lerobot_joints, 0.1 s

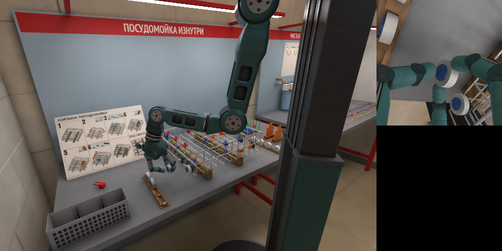R joints -8 2 98 10 -84 141, 388 24 74, -21 -28 -94, -66 -67 34, 27, tips 0 -13 148, 22 13 152, -22 13 152. Torso joints 826. Base. Camera 105 633 505, 26 -90 -34, -96 -27 -4
{"j1.pos": -7.7, "j2.pos": 2.3, "j3.pos": 98.3, "j4.pos": 10.4, "j5.pos": -83.5, "j6.pos": 141.0, "grip.pos": 18, "thumb_x.pos": 0.0, "thumb_y.pos": -13.4, "thumb_z.pos": 147.5, "index_x.pos": 22.3, "index_y.pos": 12.9, "index_z.pos": 152.1, "middle_x.pos": -22.3, "middle_y.pos": 12.9, "middle_z.pos": 152.0, "t1.pos": 826.5, "forward.pos": 0.0, "left.pos": 0.0, "turn_left.pos": 0.0}

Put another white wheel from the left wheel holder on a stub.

{"j1.pos": 1.2, "j2.pos": 1.7, "j3.pos": 99.7, "j4.pos": 14.1, "j5.pos": -87.7, "j6.pos": 133.3, "grip.pos": 8, "thumb_x.pos": 0.0, "thumb_y.pos": -13.0, "thumb_z.pos": 147.1, "index_x.pos": 5.5, "index_y.pos": 3.6, "index_z.pos": 144.5, "middle_x.pos": -6.0, "middle_y.pos": 2.9, "middle_z.pos": 144.6, "t1.pos": 826.5, "forward.pos": -0.1, "left.pos": 0.0, "turn_left.pos": 0.0}
